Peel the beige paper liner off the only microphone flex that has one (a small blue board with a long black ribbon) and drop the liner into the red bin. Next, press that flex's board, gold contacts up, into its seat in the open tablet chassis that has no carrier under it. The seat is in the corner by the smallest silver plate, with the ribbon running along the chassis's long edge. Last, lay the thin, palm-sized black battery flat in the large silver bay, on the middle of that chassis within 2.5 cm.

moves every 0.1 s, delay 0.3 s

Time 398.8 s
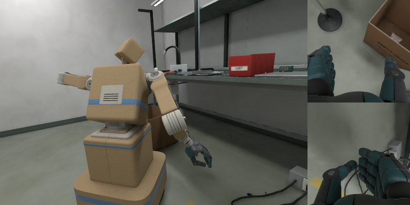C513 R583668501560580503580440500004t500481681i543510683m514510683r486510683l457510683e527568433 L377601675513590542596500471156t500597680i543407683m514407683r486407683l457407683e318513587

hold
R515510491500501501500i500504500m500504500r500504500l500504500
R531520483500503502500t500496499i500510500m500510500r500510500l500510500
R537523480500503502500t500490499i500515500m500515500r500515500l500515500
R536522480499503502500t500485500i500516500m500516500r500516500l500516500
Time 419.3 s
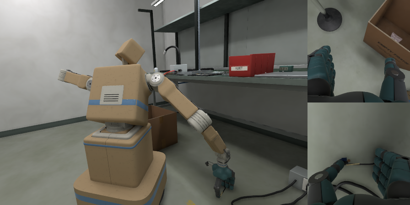C513 R607710487500600499569500573091t500441681i543558684m514558684r486558684l457558684e563579460 L377601675513590542596500471156t500597680i543407683m514407683r486407683l457407683e320508588

hold
hold
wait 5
R499500500
Rt500505500i500498500m500498500r500498500l500498500
Rt500499500i500501500m500501500r500501500l500501500
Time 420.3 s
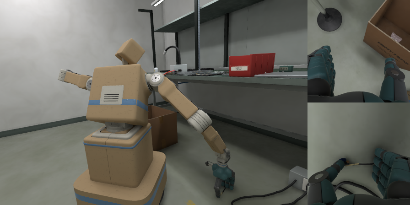C513 R607710487500600499569500573090t500441681i543557684m514557684r486557684l457557684e563579460 L377601675513590542596500471156t500597680i543407683m514407683r486407683l457407683e320508588

Rt500495500i500504500m500504500r500504500l500504500
Rt500494500i500504500m500504500
Rt500494500i500504500m500504500
Rt500494500
Rt500495500m500501500
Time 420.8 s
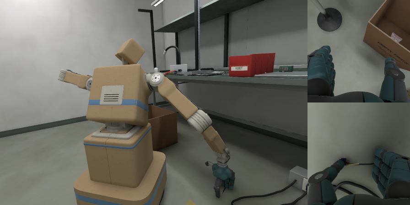C513 R607710487501600499569500573092t500441681i543558684m514558684r486558684l457558684e563579460 L377601675513590542596500471156t500597680i543407683m514407683r486407683l457407683e320508588

hold
R500498500t500497499i500502499
R500495500t500497500
R500491500t500503500i500499500m500499500r500499500l500499500
R500489500t500508500i500497500m500497500r500497500l500497500
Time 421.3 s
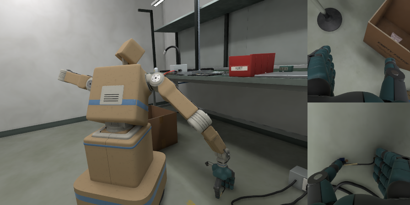C513 R607710487501600500569500573100t500435681i543561684m514561684r486561684l457561684e563579460 L377601675513590542596500471156t500597680i543407683m514407683r486407683l457407683e320508588

R500491500t500499500i500501500m500501500r500501500l500501500
Rt500500499i500501500m500501500r500501500l500501500
Rt500499500
hold
hold
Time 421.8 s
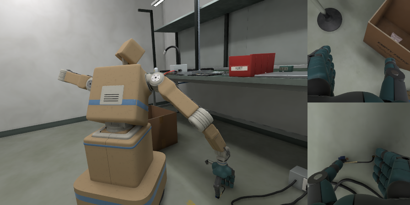C513 R606706487501600499569500573097t500437681i543560684m514560684r486560684l457560684e564575457 L377601675513590542596500471156t500597680i543407683m514407683r486407683l457407683e320508588

R497498497501499500500t500505500i500496500m500496500r500496500l500496500
R495499493501497500500t500510500i500491500m500491500r500491500l500491500
R494499491500496500500t500512500i500489500m500489500r500489500l500489500
R494499492500496500500t500512500i500489500m500489500r500489500l500489500
R494499493500496501500t500512500i500488500m500488500r500488500l500488500
R493499493500496501500t500512500i500488500m500488500r500488500l500488500
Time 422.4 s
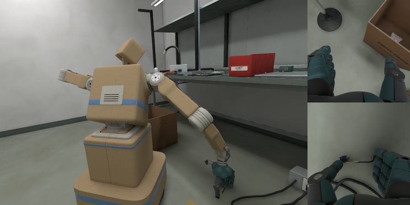C513 R606706486501600500567499574093t500439680i543557684m514557684r486557684l457557684e564575456 L377601675513590542596500471156t500597680i543407683m514407683r486407683l457407683e320508588

R493499492500496500500t500512500i500488500m500488500r500488500l500488500
R494499491501496500500t500512500i500487500m500487500r500487500l500487500
R494499492501496500500t500512500i500487500m500487500r500487500l500487500
R494499493500496500500t500512500i500489500m500489500r500489500l500489500
R496499496t500512500i500494500m500494500r500494500l500494500
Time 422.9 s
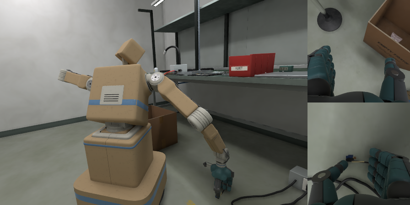C513 R602706481500600500561500579060t500454681i543540684m514540684r486540684l457540684e562573454 L377601675513590542596500471156t500597680i543407683m514407683r486407683l457407683e320508588

R499499498t500502499i500498499m500498499r500498499l500498499
Rt500505499i500496499m500496499r500496499l500496499
Rt500504500i500499500m500499500r500499500l500499500
Rt500504499i500499500m500499500r500499500l500499500
Rt500506499i500498500m500498500r500498500l500498500
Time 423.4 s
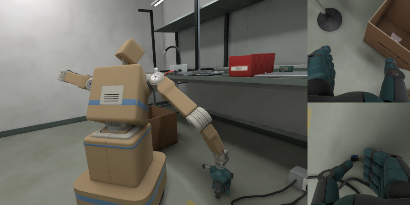C513 R600706478500600500557500582032t500468680i543526683m514526683r486526683l457526683e560573452 L377601675513590542596500471156t500597680i543407683m514407683r486407683l457407683e320508588

Rt500501500i500499500m500499500r500499500l500499500
Rt500503500i500499500m500499500r500499500l500499500
Rt500499501i500501500m500501500r500501500l500501500
R499500498500502500500
R497501497500504500500
R496502496500505500500
R497502496500505500500
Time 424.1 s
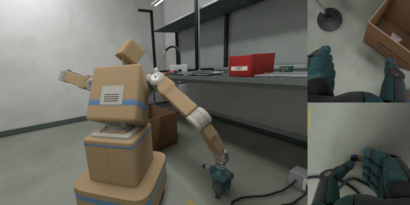C513 R600706479500600500557500582025t500473680i543524683m514524683r486524683l457524683e560573452 L377601675513590542596500471156t500597680i543407683m514407683r486407683l457407683e320508588

hold
R499499500
hold
hold
hold
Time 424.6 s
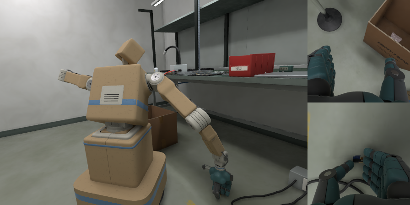C513 R599708477500600500563500578027t500472680i543524683m514524683r486524683l457524683e559574451 L377601675513590542596500471156t500597680i543407683m514407683r486407683l457407683e320508588

R500500500
R500502500
R500502500
R500501500
R500501500
R500502500
R500502499
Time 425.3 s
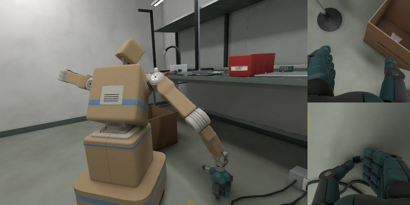C513 R599708477500600500563500578027t500472680i543524683m514524683r486524683l457524683e559574452 L377601675513590542596500471156t500597680i543407683m514407683r486407683l457407683e320508588

R500499500
hold
hold
hold
Rr500501500
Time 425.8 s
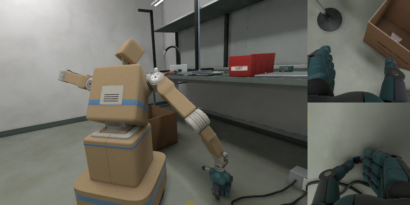C513 R598709477500600500563500578027t500472680i543524683m514524683r486524683l457524683e558575452 L377601675513590542596500471156t500597680i543407683m514407683r486407683l457407683e320508588

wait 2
R501498500
hold
R501498499499500500500
R501499499498500500500
R501500500498500500500
R500501500
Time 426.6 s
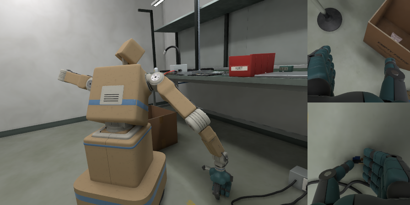C513 R599709477500600500563500578027t500472680i543525683m514525683r486525683l457525683e559575452 L377601675513590542596500471156t500597680i543407683m514407683r486407683l457407683e320508588

hold
hold
hold
R500501499501500500500
hold
hold
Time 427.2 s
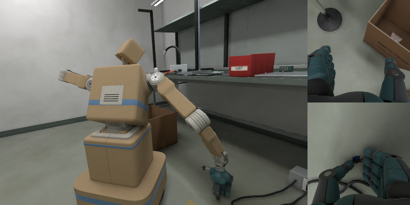C513 R599709477500600498563502578027t500472680i543524683m514524683r486524683l457524683e559576453 L377601675513590542596500471156t500597680i543407683m514407683r486407683l457407683e320508588

hold
R500501500500500500500
R500501500499500501500
hold
Ri500501501m500501501
Rl500501501
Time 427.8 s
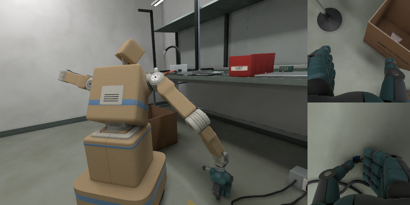C513 R599709477499600499563502578026t500472680i543524683m514524683r486524683l457524683e559576453 L377601675513590542596500471156t500597680i543407683m514407683r486407683l457407683e320508588

Rr500501501
Rt500503500i500498501m500498501r500498501l500498501
Rt500505500i500495500m500495500r500495500l500495500
Rt500505500i500495500m500495500r500495500l500495500
Rt500505500i500494500m500494500r500494500l500494500
Rt500505500i500495500m500495500r500495500l500495500
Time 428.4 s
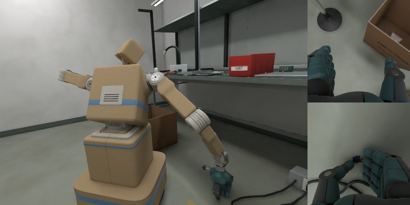C513 R599709477499600498563502578026t500472680i543524684m514524684r486524684l457524684e559576453 L377601675513590542596500471156t500597680i543407683m514407683r486407683l457407683e320508588

Rt500505500i500494500m500494500r500494500l500494500
Rt500505500i500494500m500494500r500494500l500494500
Rt500505500i500494500m500494500r500494500l500494500
Rt500505500i500494500m500494500r500494500l500494500
Rt500501499i500493499m500499499r500493499l500493499
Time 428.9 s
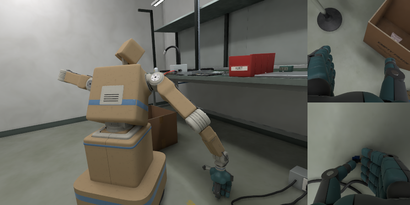C513 R600709477499600499563502578013t500479680i543518684m514518684r486518684l457518684e559576453 L377601675513590542596500471156t500597680i543407683m514407683r486407683l457407683e320508588

Rt500503499i500497499m500497499r500497499l500497499
Rt500506498i500497498m500497498r500497498l500497498
Rt500508497i500496498m500496498r500496498l500496498
hold
hold
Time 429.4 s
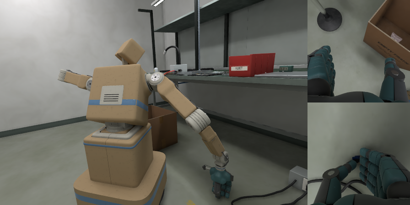C513 R600709477499600499563502578008t500479681i543513685m514513685r486513685l457513685e559576453 L377601675513590542596500471156t500597680i543407683m514407683r486407683l457407683e320508588

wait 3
R498501497
R498500497
R499499498
R499498499
R500496500
R500494500
R500492500
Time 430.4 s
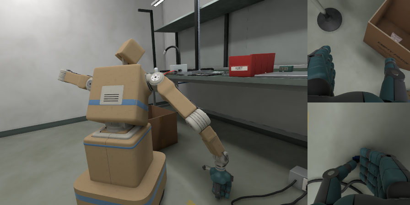C513 R599709477498600498563503578008t500480681i543514684m514514684r486514684l457514684e559576453 L377601675513590542596500471156t500597680i543407683m514407683r486407683l457407683e320508588

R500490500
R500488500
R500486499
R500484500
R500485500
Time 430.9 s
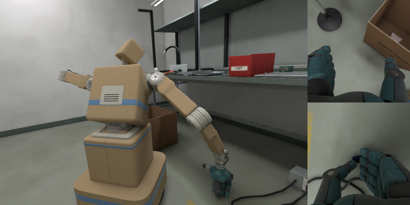C513 R599706477498600498563503578008t500480681i543514684m514514684r486514684l457514684e560573452 L377601675513590542596500471156t500597680i543407683m514407683r486407683l457407683e320508588

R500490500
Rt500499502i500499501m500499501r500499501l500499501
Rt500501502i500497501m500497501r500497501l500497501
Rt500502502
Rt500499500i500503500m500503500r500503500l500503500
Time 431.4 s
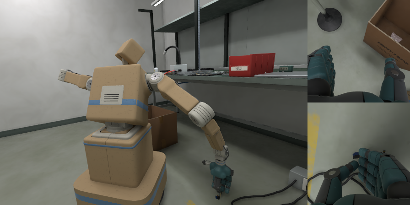C513 R599699476499600498563503578000t500486679i543510683m514510683r486510683l457510683e563566449 L377601675513590542596500471156t500597680i543407683m514407683r486407683l457407683e320508588

R500502500t500493500i500510500m500510500r500510500l500510500
R500507500t500487500i500514500m500514500r500514500l500514500
R500510500t500487500i500514500m500514500r500514500l500514500
R500510499t500490500
R500506500
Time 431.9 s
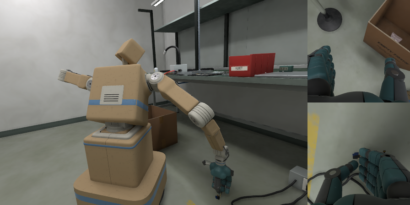C513 R599700477498600498563503578005t500483680i543514684m514514684r486514684l457514684e563566449 L377601675513590542596500471156t500597680i543407683m514407683r486407683l457407683e320508588

hold
hold
hold
R499502499500497500500
R499506498500493499500
R499507498501492499500
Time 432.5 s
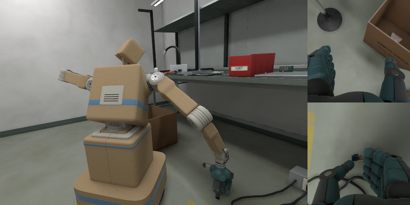C513 R599704477498600498563503578028t500472681i543525684m514525684r486525684l457525684e561571451 L377601675513590542596500471156t500597680i543407683m514407683r486407683l457407683e320508588

R499506499501492500500
R499505499500493500500
R499505499500495500500
R500503499
R500502499
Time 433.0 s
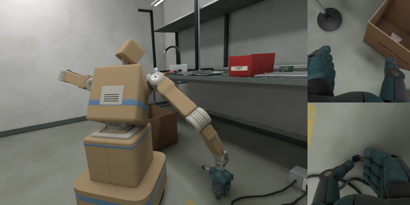C513 R599707476499600498554502584028t500472681i543525684m514525684r486525684l457525684e559573452 L377601675513590542596500471156t500597680i543407683m514407683r486407683l457407683e320508588

R500502499
hold
R500502500
R500502500500500500500
hold
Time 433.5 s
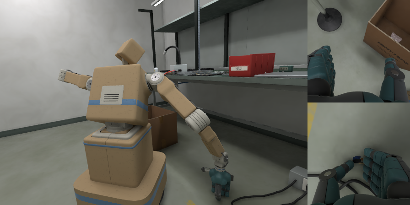C513 R599709475499600498550502587028t500472681i543525684m514525684r486525684l457525684e559575452 L377601675513590542596500471156t500597680i543407683m514407683r486407683l457407683e320508588

hold
Rt500505500i500495500m500495500r500495500l500495500
hold
Ri500495500m500495500r500495500l500495500
Rt500503500i500499500m500499500r500499500l500499500
Rt500505498i500498499m500498499r500498499l500498499
Rt500508497i500497499m500497499r500497499l500497499
Rt500510497i500496499m500496499r500496499l500496499
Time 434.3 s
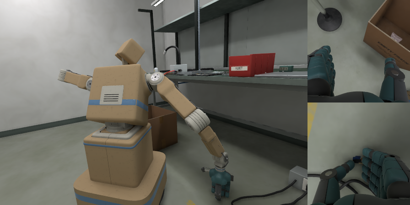C513 R599709475499600498550502587021t500474681i543521684m514521684r486521684l457521684e559575452 L377601675513590542596500471156t500597680i543407683m514407683r486407683l457407683e320508588

hold
hold
Rt500504499i500498500m500498500r500498500l500498500
Ri500497500m500497500r500497500l500497500
hold
R500499500500500500500t500503499
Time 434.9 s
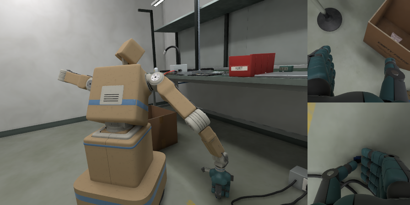C513 R599710476500600499550501587010t500483678i543518683m514518683r486518683l457518683e559576453 L377601675513590542596500471156t500597680i543407683m514407683r486407683l457407683e320508588

Ri500498499m500498499r500498499l500498499
Rt500503500
Ri500499500m500499500r500499500l500499500
hold
Rt500492503i500504502m500504502r500504502l500504502
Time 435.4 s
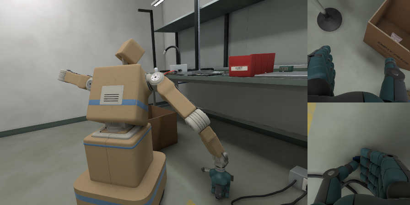C513 R599710476500600499550501587004t500485677i543515682m514515682r486515682l457515682e559576452 L377601675513590542596500471156t500597680i543407683m514407683r486407683l457407683e320508588

R500497500t500488503i500508501m500508501r500508501l500508501
R500495500t500487503i500507501m500507501r500507501l500507501
R500496499
Rt500495501
R499498499t500498500
hold
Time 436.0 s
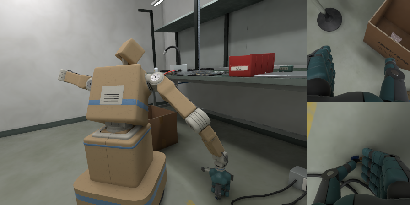C513 R599709476500600499550501587016t500479680i543521683m514521683r486521683l457521683e559575452 L377601675513590542596500471156t500597680i543407683m514407683r486407683l457407683e320508588

hold
Rt500501500i500499500m500499500r500499500l500499500
Rt500502500
Rt500501500
Rt500502500i500499500m500499500r500499500l500499500
Rt500501500
Rt500502500i500499500m500499500r500499500l500499500
Rt500501500
hold
R500500500
R500501500
R500502500
hold
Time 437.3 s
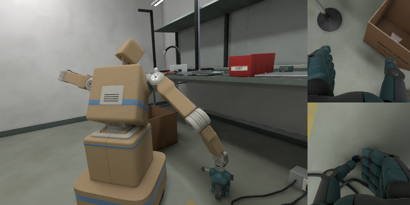C513 R599708476500600499550501587017t500477680i543520684m514520684r486520684l457520684e559574452 L377601675513590542596500471156t500597680i543407683m514407683r486407683l457407683e320508588

R500500500
hold
hold
R501500500
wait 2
Rt500505500i500495500m500495500r500495500l500495500
hold
Ri500495500m500495500r500495500l500495500
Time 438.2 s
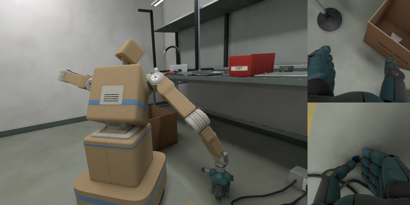C513 R599709476499600499550501587017t500477680i543520684m514520684r486520684l457520683e559575452 L377601675513590542596500471156t500597680i543407683m514407683r486407683l457407683e320508588

Rt500505500i500495500m500495500r500495500l500495500
Rt500505500i500495500m500495500r500495500l500495500
Rt500501500i500495500m500499500r500495500l500495500
R500501501i500494499m500501499r500494499l500494499
Rt500504498i500498499m500498499r500498499l500498499
Rt500506498
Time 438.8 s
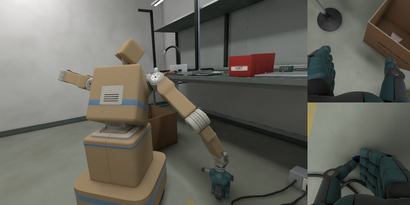C513 R599709475499600498550502587009t500480681i543514684m514514684r486514684l457514684e559575452 L377601675513590542596500471156t500597680i543407683m514407683r486407683l457407683e320508588

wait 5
R500500501
hold
R500499500
R500498500
R500497500
R500497500
R500497500
hold
hold
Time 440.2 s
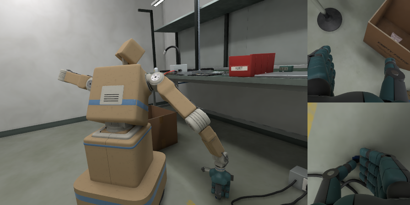C513 R599709476500600499550501587008t500479681i543513684m514513684r486513684l457513684e559575452 L377601675513590542596500471156t500597680i543407683m514407683r486407683l457407683e320508588

hold
hold
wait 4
R500496500
R500493500
R500488501
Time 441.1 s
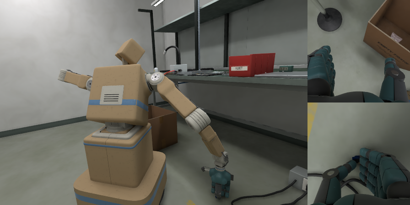C513 R599708476500600499550501587008t500479681i543513684m514513684r486513684l457513684e559574452 L377601675513590542596500471156t500597680i543407683m514407683r486407683l457407683e320508588

R501484504
R501478506
R500472507
R500468508
R499466510
